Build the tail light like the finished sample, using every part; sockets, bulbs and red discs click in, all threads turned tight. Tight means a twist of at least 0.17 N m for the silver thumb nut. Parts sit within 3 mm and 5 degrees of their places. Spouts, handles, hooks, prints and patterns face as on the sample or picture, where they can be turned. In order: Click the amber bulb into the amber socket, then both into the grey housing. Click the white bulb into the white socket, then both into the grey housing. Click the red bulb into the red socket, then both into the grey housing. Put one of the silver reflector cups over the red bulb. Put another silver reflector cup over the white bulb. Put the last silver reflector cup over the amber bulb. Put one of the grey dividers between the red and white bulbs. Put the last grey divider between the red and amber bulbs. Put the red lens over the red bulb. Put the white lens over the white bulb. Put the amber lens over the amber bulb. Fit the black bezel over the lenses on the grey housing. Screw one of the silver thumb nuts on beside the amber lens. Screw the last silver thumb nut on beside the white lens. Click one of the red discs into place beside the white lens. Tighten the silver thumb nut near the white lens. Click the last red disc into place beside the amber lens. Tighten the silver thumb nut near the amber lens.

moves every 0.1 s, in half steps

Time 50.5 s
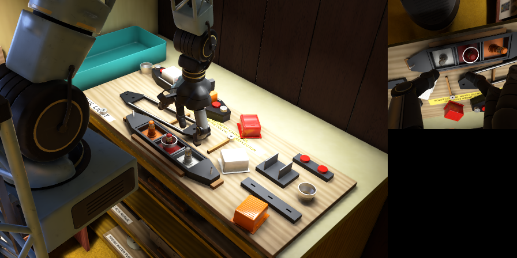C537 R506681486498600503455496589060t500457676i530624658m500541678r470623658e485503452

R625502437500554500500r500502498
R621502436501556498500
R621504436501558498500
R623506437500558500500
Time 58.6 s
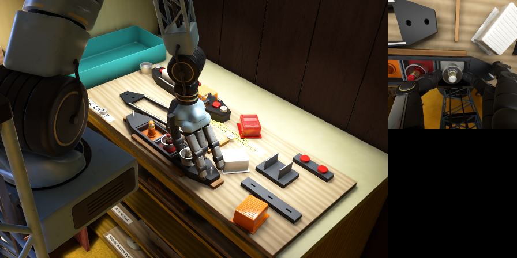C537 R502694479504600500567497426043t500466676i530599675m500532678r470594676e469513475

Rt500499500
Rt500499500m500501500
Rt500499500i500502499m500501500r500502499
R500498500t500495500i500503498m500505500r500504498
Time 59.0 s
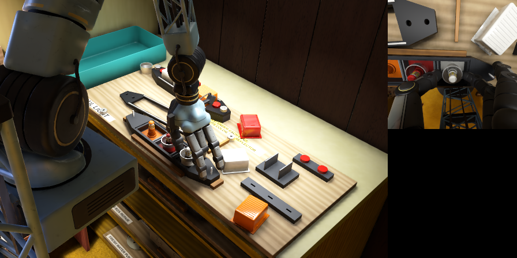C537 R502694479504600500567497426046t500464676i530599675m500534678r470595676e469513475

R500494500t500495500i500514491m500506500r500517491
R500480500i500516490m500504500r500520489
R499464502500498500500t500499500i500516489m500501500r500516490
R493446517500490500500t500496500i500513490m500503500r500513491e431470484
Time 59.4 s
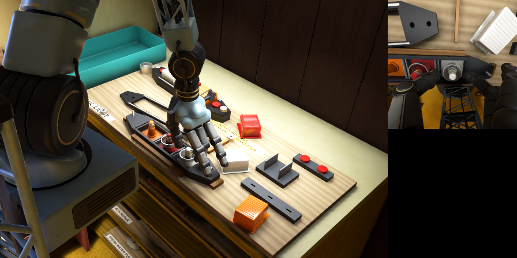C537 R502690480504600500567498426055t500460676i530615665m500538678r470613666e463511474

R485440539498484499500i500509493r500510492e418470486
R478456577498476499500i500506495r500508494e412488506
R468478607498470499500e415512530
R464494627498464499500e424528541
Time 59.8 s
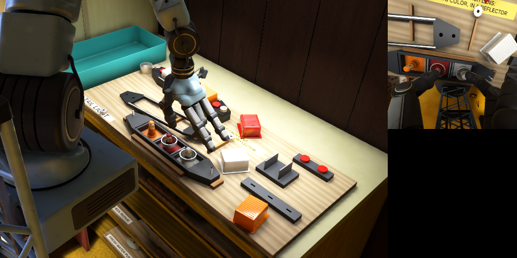C537 R497681493504600500578497437061t500457676i530623659m500541678r470624657e447508475

R461498628498462499500i500503497e435530538
R462498626500458500500e449532534
R462498626500458500500
R463498629502456501500
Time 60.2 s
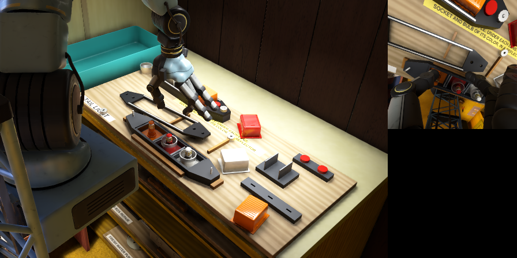C537 R489680520504600499593496463061t500457676i530622660m500541678r470625657e434515483

R461500628502456501500
R464500627501454498500
R462498626501454498500
R462498626502454501500
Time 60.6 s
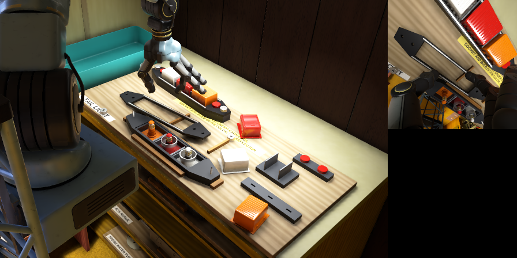C537 R481680547505600500600495495061t500457676i530622660m500541678r470625657e429523490

R462498624502456501500
R464500627502456501500e490552537
R459500628500456500500e492558539
R462504626500458500500e500562540
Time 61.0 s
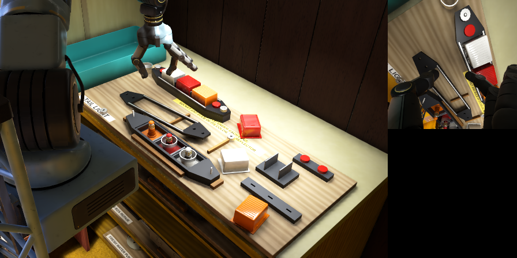C537 R474680570504600501597496523061t500457676i530622660m500541678r470625657e427534497

R464506625503462499500
R465514623503464499500
R464522619502466501500
R470528602502472501500
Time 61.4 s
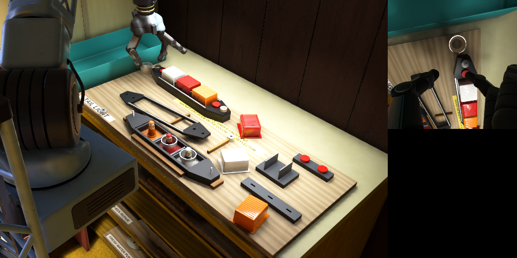C537 R464683598505600501585495552061t500456676i530622660m500541678r470625657e428550507

R478528581504480501500
R484522556504486501500
R492514533
R498506514502498501500
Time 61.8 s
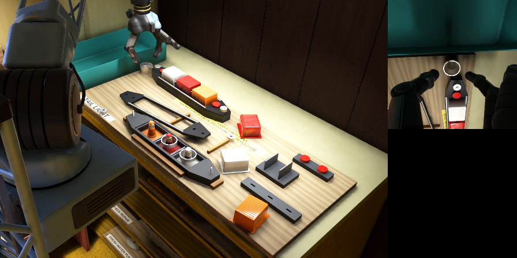C537 R461688611504600502579495561061t500456676i530622660m500541678r470625657e431563512

R501500504
hold
hold
hold
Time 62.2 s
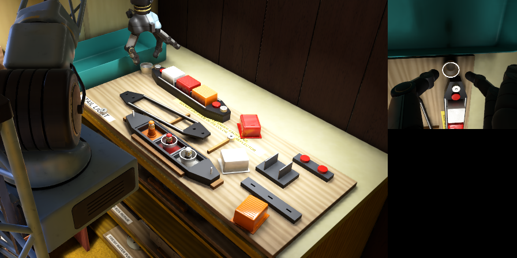C537 R461688612504600503579495561061t500456676i530622660m500541678r470625657e431563512

hold
hold
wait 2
R501506496
R500514494
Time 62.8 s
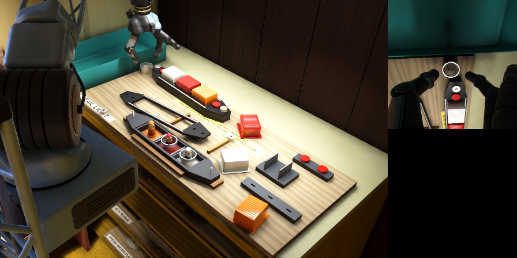C537 R461689612504600503579495561061t500456676i530622660m500541678r470625657e431563512

R500522494
R499526497
R500526500501500498500
R500522500t500502500i500503497m500498500
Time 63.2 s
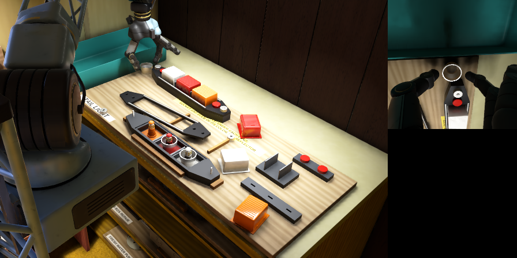C537 R461694611505600503579495561061t500457676i530622660m500541678r470625657e431566513

R500512500t500505500m500495500
R501506498t500508500m500492500
R502504501t500511500m500490500
R500502500t500502500i500503497m500497500
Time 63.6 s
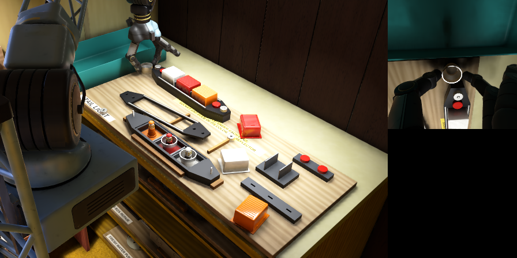C537 R461695611505600503579494561045t500465676i530621660m500533678r470625657e431567513

Rt500505499i500501499m500492498r500498502
Rt500508498i500497502m500487497r500494505
Rt500510497i500494505m500486496r500491507
Rt500510498i500493505m500487497r500492506
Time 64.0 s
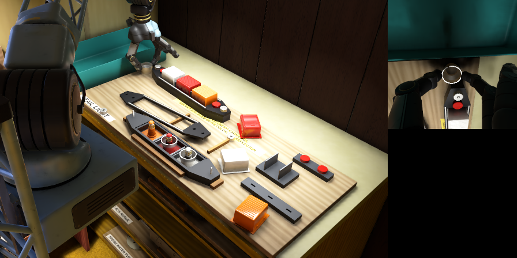C537 R461695611505600503579494561042t500465675i530615665m500530677r470619662e431567513

Rt500510498i500495504m500487497r500492506
Ri500496503r500492505
Ri500494504r500492505
R501494498i500497502m500486496r500492505
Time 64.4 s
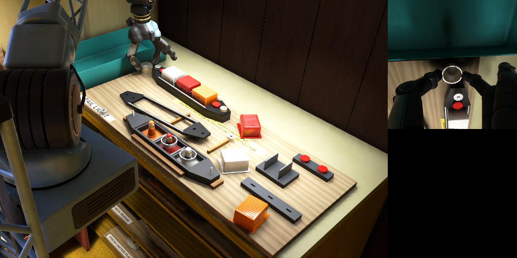C537 R461695611505600503579494561041t500466675i530609669m500531678r470609669e431567513

R501486498500498500500r500492505
R502468494500492500500i500499501r500492505
R502452486500484500500r500493504
R506444456500474500500i500499500e498422472
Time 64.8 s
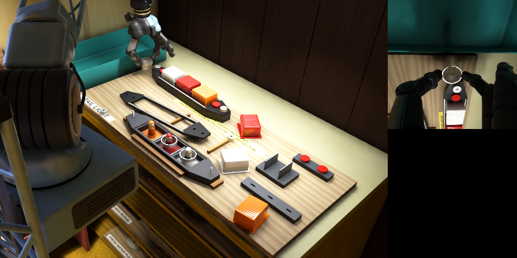C537 R461688609504600504574494567041t500466675i530606671m500531678r470599675e431562511

R510448423500464500500e500400460
R515462395500454500500
R518478378498446499500
R519490369497442501500
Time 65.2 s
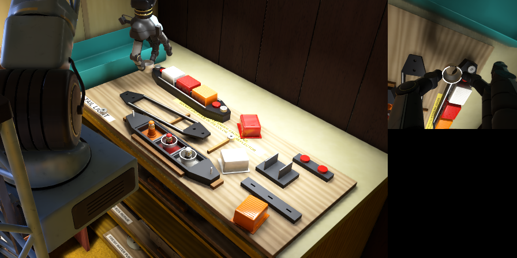C537 R464682590503600506551493586041t500466675i530601675m500531678r470598675e433540501

R516492371497438501500
R518494371498436499500
R518494371498436499500
R516494371498436499500
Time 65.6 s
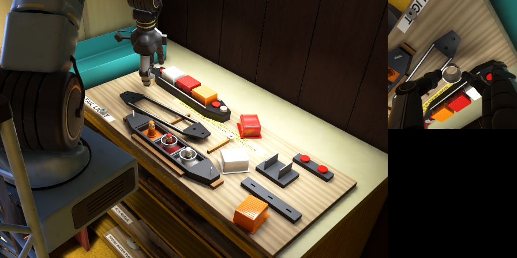C537 R467680560501600507502493600041t500466675i530601675m500531678r470598675e445522489

R518492371497436501500
R519492369496438501500
R518494371496440499500
R516496373498444499500
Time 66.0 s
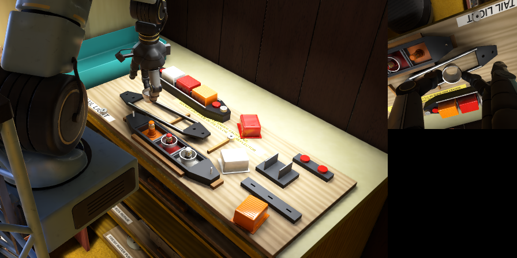C537 R471679534498600506458494591041t500466675i530601675m500531678r470598675e458510475

R516498379497450501500
R515500394497460501500
R513504414497470501500
R508506442497482501500
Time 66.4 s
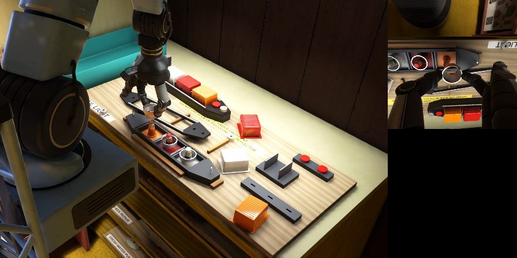C537 R473679513496600505435494576041t500466675i530601675m500531678r470598675e467504464

R505506466497490501500
R503504484
hold
hold
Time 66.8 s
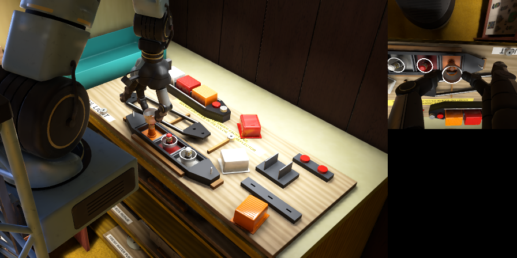C537 R474680510496600504433494574041t500466675i530601675m500531678r470598675e469503463

hold
hold
R499504502501500498500
R499512504
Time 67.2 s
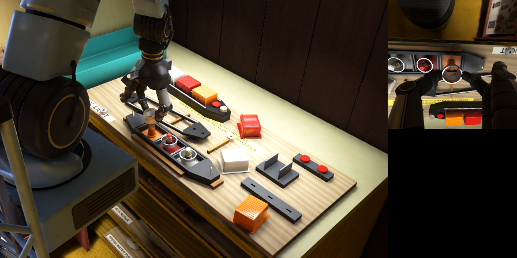C537 R474680510497600505433494574041t500466675i530601675m500531678r470598675e469504463

R499526504499500497500
R499538502
R500544500
R501542498
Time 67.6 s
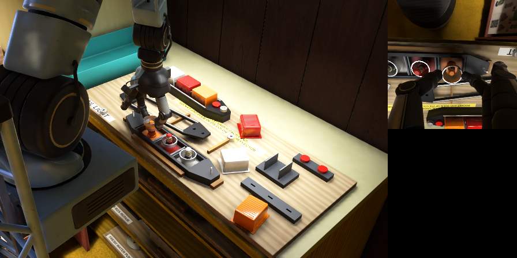C537 R474688510497600504433495574041t500466675i530601675m500531678r470598675e469509470

R501534498
R500526500
R500518500
R500510500
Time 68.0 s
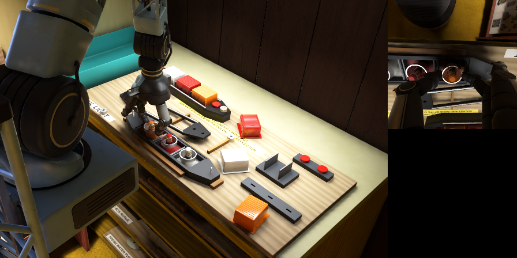C537 R474693510497600504433495574041t500466675i530601675m500531678r470598675e471513474

R500504500
hold
R500500500
hold
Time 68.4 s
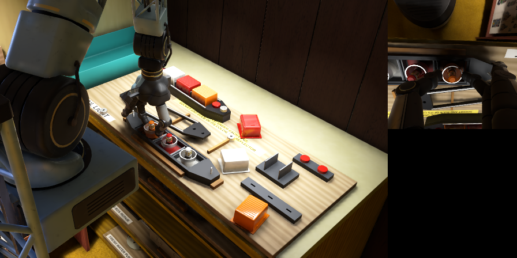C537 R474694510497600504433495574041t500466675i530601675m500531678r470598675e471513475

Rt500507499i500506497m500489498r500499500
R500500500t500502499i500502499m500496499
Rt500499500i500499500m500501500r500501500
R500502500r500501500
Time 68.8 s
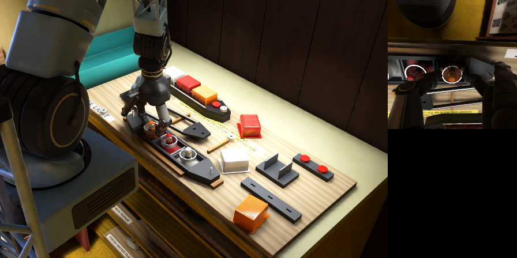C537 R474694510497600504433495574044t500465676i530601674m500532678r470598675e471513475

Rt500499500i500498501m500501500
Rt500499500
Rt500497500i500506497m500503500r500506497
R500498500t500494500i500511493m500507500r500513492
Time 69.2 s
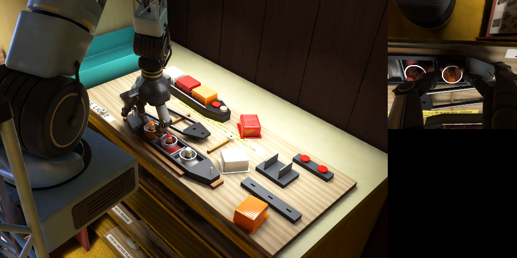C537 R474694510497600504433495574048t500463676i530604673m500534678r470601674e471514475

R500494500i500513491m500506500r500518488
R500478500t500497500i500510493r500517488
R503460499500502500500i500510492r500513490
R513442494500512500500t500496500i500510492m500504500r500509493
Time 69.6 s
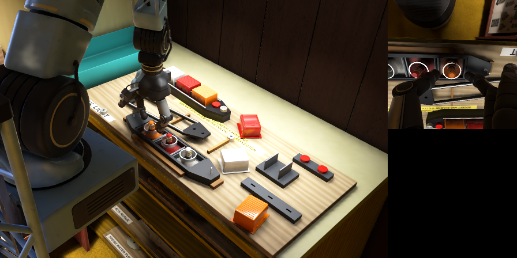C537 R474688510497600504434495575056t500459675i530617664m500539678r470620661e470510472

R528436486500524500500t500493500i500505496m500507500e488454446
R565450473500538500500i500507493m500506500r500503498e510464449
R599474458499548502500i500504496e534482458
R621490450499558502500e548494467
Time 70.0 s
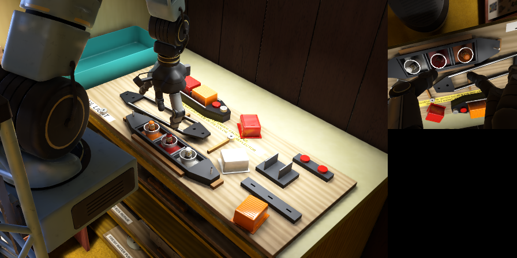C537 R489680504498600505459495591068t500453675i530624658m500545678r470623658e472503461

R623494451500562500500r500502498e547498471
R618492452498564499500r500502498
R619496450498564499500
R623500451498566499500
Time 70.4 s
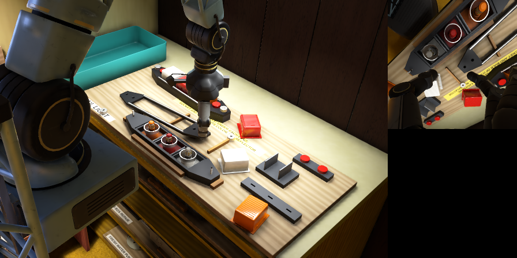C537 R515679494500600504504496600069t500453675i530624657m500545678r470622659e482503456

R623504451498568499500r500503497
R618510452500566500500
R618514452500562500500
R618516452498558499500
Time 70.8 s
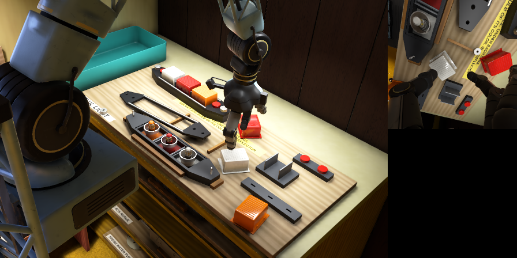C537 R540681484501600503549497587069t500453675i530624657m500545678r470622659e492508454

R613518454499552497500
R597518460501542498500
R580514467501532498500
R555508478500520500500e521520507
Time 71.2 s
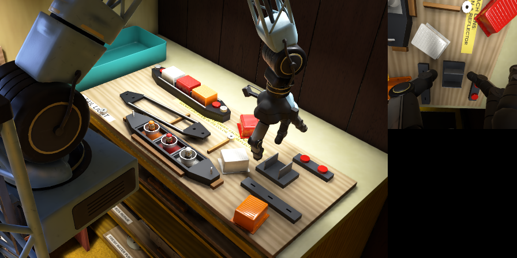C537 R559684476502600503572497569069t500453675i530624657m500545678r470622659e502514453

R531506489500512500500e510514507
R514504494e505506504
hold
R500498500
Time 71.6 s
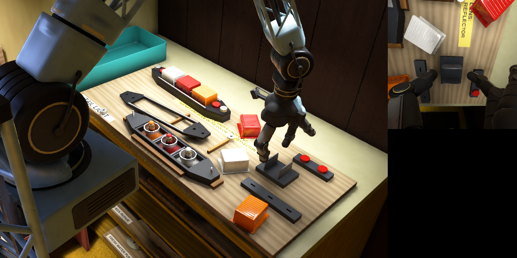C537 R562685475502600503574497567069t500453675i530624657m500545678r470622659e504516454

hold
hold
hold
R497508501499498497500
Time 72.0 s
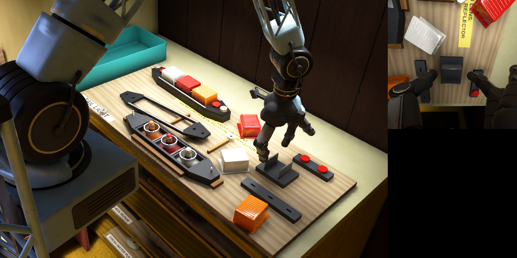C537 R562685475502600503574497567069t500453675i530624657m500545678r470622659e504516454

R495516503
R497526503
R500530500t500502500m500498500r500502498
R501528498t500505500m500495500
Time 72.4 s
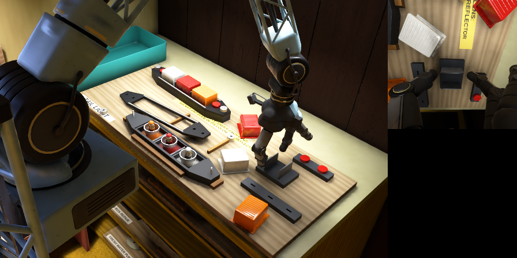C537 R561689476503600502574497568069t500453675i530624657m500545678r470622659e506519456

R500522500t500509500m500492500
R498514499t500510500m500490500r500503497
R500510500t500503500i500499501m500495500r500503498
R500504500t500506499i500495505m500489498r500499500
